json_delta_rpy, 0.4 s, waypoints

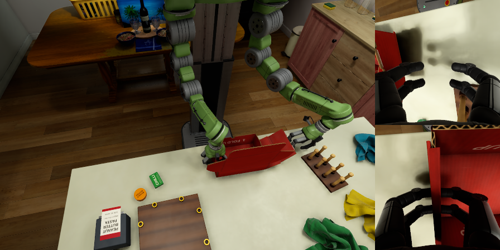R 514 -94 23, 0 3 -100, -3 100 3, 5, tips 18 -12 128, 18 9 127, -18 9 127, -18 -12 127. L 495 327 50, -1 -42 -91, -2 91 -42, 48, tips 18 32 130, 18 -32 131, -18 -32 130, -18 32 130. Base. Camera 968 -259 929, -61 5 -79, 12 99 -3

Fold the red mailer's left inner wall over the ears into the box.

{"right": {"position": {"x": -0.8, "y": 0.0, "z": -4.4}, "rotation": {"roll": 0.2, "pitch": 0.3, "yaw": 0.0}, "grip": 0.00, "thumb": {"thumb_x": 0.0, "thumb_y": 7.6, "thumb_z": -4.5}, "index": {"index_x": 0.0, "index_y": -13.4, "index_z": -8.3}, "middle": {"middle_x": 0.0, "middle_y": -13.9, "middle_z": -8.3}, "ring": {"ring_x": 0.0, "ring_y": 15.6, "ring_z": -8.5}}, "left": {"position": {"x": -0.3, "y": -0.1, "z": 1.1}, "rotation": {"roll": 0.1, "pitch": 0.0, "yaw": 0.0}, "index": {"index_x": 0.0, "index_y": -0.3, "index_z": 0.1}, "middle": {"middle_x": 0.0, "middle_y": -0.1, "middle_z": 0.0}, "ring": {"ring_x": 0.0, "ring_y": 0.4, "ring_z": 0.3}}}
